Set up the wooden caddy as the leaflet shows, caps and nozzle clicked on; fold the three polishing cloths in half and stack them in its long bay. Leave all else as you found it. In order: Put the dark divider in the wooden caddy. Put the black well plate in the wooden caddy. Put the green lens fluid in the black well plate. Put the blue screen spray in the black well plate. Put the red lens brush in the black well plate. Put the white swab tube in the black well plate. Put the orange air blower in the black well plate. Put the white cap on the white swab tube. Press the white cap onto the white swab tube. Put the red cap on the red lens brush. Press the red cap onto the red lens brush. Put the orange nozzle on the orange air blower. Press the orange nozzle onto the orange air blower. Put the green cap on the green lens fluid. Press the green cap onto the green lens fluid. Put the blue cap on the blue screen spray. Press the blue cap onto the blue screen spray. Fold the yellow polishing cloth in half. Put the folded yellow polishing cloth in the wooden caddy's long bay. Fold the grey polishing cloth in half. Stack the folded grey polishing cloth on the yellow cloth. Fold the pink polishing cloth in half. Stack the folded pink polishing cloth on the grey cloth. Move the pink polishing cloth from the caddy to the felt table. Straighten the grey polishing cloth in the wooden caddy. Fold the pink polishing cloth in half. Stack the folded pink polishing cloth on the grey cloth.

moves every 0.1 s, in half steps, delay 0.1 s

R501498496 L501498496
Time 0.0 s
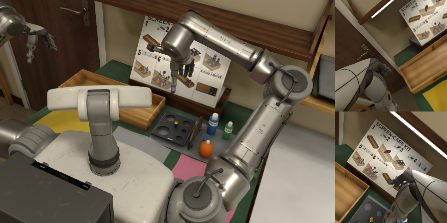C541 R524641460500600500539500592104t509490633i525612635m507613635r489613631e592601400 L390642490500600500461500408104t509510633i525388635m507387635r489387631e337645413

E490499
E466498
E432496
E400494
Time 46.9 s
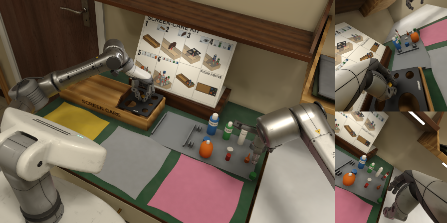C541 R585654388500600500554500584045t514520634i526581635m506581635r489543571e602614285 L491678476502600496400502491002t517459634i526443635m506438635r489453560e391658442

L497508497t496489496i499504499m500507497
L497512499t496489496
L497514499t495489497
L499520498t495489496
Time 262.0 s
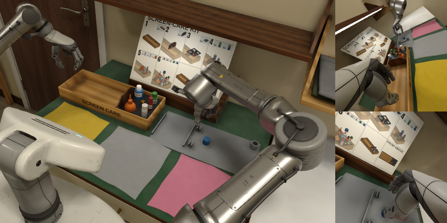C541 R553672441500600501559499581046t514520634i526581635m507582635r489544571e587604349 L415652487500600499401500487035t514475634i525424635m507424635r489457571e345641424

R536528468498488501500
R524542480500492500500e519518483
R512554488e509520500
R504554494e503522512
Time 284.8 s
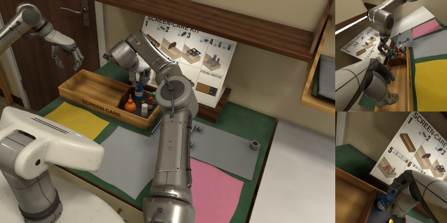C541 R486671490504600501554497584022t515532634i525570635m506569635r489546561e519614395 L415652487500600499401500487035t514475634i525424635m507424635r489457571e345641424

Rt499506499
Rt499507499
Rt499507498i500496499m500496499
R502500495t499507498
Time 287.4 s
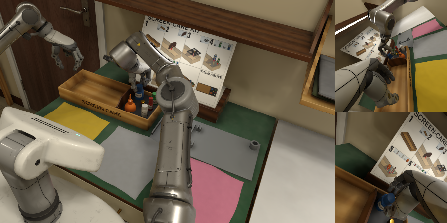C541 R486671490504600501554497584039t514523634i526578635m506578635r489544571e519614395 L415652487500600499401500487035t514475634i525424635m507424635r489457571e345641424

R500460496
R501452493
R500452487501496502500
R499456478499490503500
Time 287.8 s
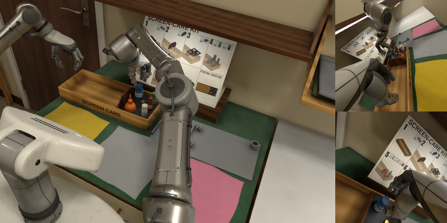C541 R486663489503600501553497584039t514523634i526578635m506578635r489544571e520610393 L415652487500600499401500487035t514475634i525424635m507424635r489457571e345641424

R499460470497482503500
R499466463498478505500
R498474468498480505500
R499484478499486503500
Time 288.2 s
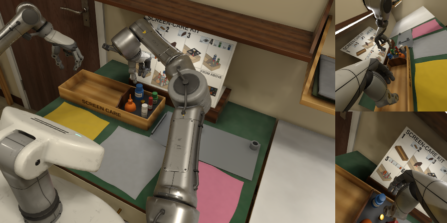C541 R485656484501600501543499590039t514523634i526578635m506578635r489544571e527605391 L415652487500600499401500487035t514475634i525424635m507424635r489457571e346641424

R499492489
hold
hold
hold
hold
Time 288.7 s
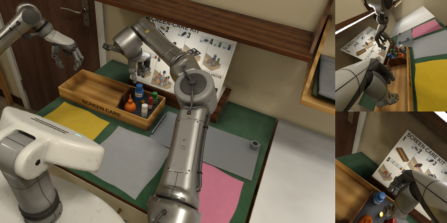C541 R485655482500600500539499592039t514523634i526578635m506578635r489544571e530604390 L415652487500600499401500487035t514475634i525424635m507424635r489457571e345641424

hold
E506501
E524506
E553513
E585521
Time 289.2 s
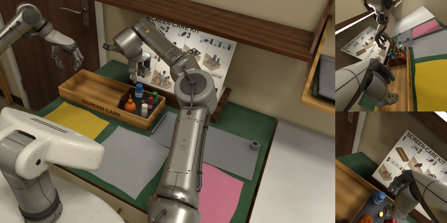C541 R485655482500600500539500592039t514523634i526578635m506578635r489544571e530604390 L415652487500600499401500487035t514475634i525424635m507424635r489457571e345641424

E615529
E639535
E656539
E664541
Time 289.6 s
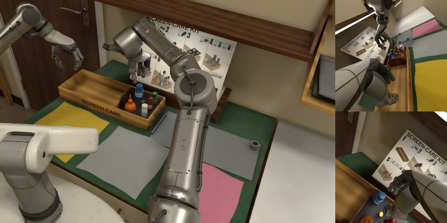C541 R485655482500600500539500592039t514523634i526578635m506578635r489544571e530604390 L415652487500600499401500487035t514475634i525424635m507424635r489457571e345641424

R501498496 E662541
E652538
E633533
E607527
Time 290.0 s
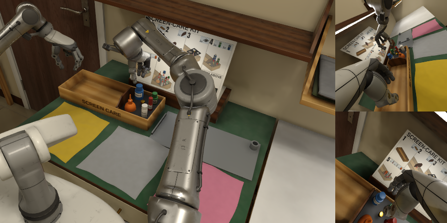C541 R485655482500600500539500592039t514523634i526578635m506578635r489544571e530604390 L415652487500600499401500487035t514475634i525424635m507424635r489457571e345641424

E574519
hold
hold
hold
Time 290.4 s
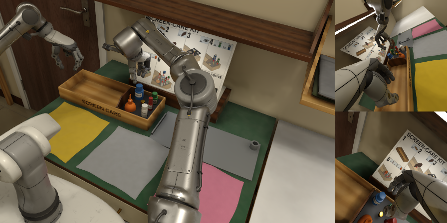C541 R485655482500600500539499592039t514523634i526578635m506578635r489544571e530604390 L415652487500600499401500487035t514475634i525424635m507424635r489457571e345641424

hold
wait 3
E497499
E480496
E453491
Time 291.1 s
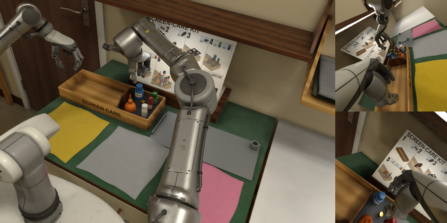C541 R485655482500600500539500592039t514523634i526578635m506578635r489544571e530604390 L415652487500600499401500487035t514475634i525424635m507424635r489457571e345641424

E421486
E390480
E365476
E348472
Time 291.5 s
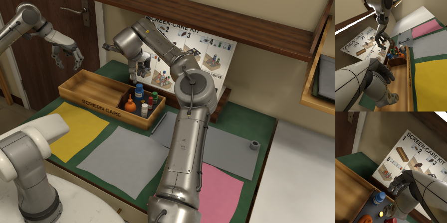C541 R485655482500600500539500592039t514523634i526578635m506578635r489544571e530604390 L415652487500600499401500487035t514475634i525424635m507424635r489457571e345641424

E340471
E341471
E353473
E373477
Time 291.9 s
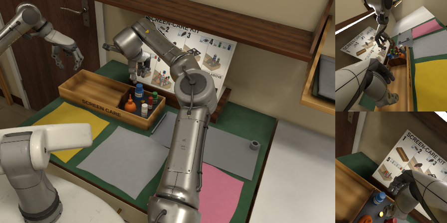C541 R485655482500600500539500592039t514523634i526578635m506578635r489544571e530604390 L415652487500600499401500487035t514475634i525424635m507424635r489457571e345641424

E401482
E435489
hold
hold
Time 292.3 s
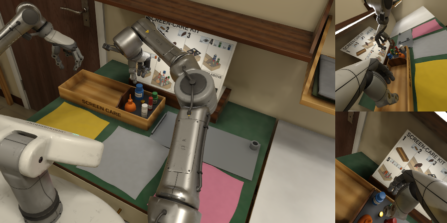C541 R485655482500600500539500592039t514523634i526578635m506578635r489544571e530604390 L415652487500600499401500487035t514475634i525424635m507424635r489457571e345641424

hold
hold
hold
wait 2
B498504500
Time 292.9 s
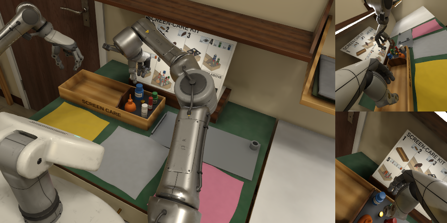C541 R485655482500600500539500592039t514523634i526578635m506578635r489544571e530604390 L415652487500600499401500487035t514475634i525424635m507424635r489457571e345641424

B495515500
B490530500
B485543500
B482551500
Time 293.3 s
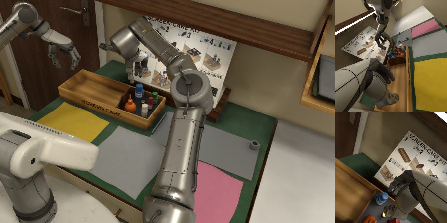C541 R480655483500600501539500592039t514523634i526578635m506578635r489544571e524604390 L410652487500600499401500487035t514475634i525424635m507424635r489457571e339641424

R497496497500500500500 B481554500
B482552500
B484544500
B488533500
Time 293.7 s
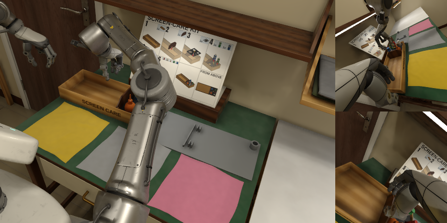C541 R452655484500600500539500592039t514523634i526578635m506578635r489544571e496604392 L382652489501600499401500487035t514475634i525424635m507424635r489457571e311641426

B493518501
hold
hold
hold
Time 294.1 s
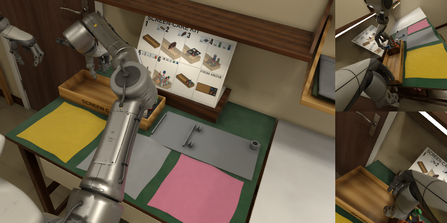C541 R446655484500600500539500592039t514523634i526578635m506578635r489544571e492604392 L376652489500600499401500487035t514475634i525424635m507424635r489457571e307641426

hold
hold
hold
hold
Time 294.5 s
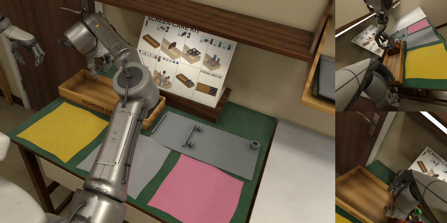C541 R445655484500600500539500592039t514523634i526578635m506578635r489544571e491604392 L375652489500600499401500487035t514475634i525424635m507424635r489457571e306641426

hold
R498502484t500498500i500502500m500502500 L507502489500494500500t500503500i500497500m500497500
R493508469500498500500 L510510480500486500500t499504500i500496500m500496500
R492512454 L515514469500480500500
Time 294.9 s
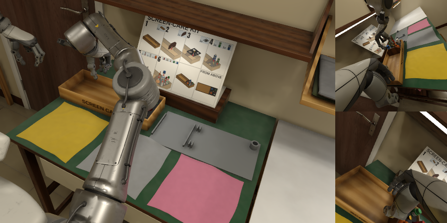C541 R445656483500600500539500592041t514522634i526579635m506579635r489544571e493603391 L377653488500600499401500484038t514476634i525422636m507422635r489457571e304641425

R493514445500498500500 L520516461502476499500m500498500
R491518438500498500500 L525522457500474500500
R489520434 L526524455500472500500
R489522434498496501500 L526526455500470500500
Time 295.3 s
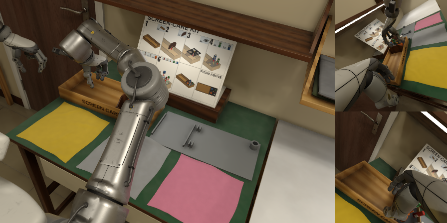C541 R443659471500600501537499593043t514521634i526580635m507580635r489544571e500600388 L381657481500600499406500467043t514479634i525420636m507419635r489457571e298641419

R489520434 L526526455500470500500
R489520434498498501500 L526524455500470500500
R489522432498498501500 L526524455500470500500
R489522432498496501500 L526526455500470500500
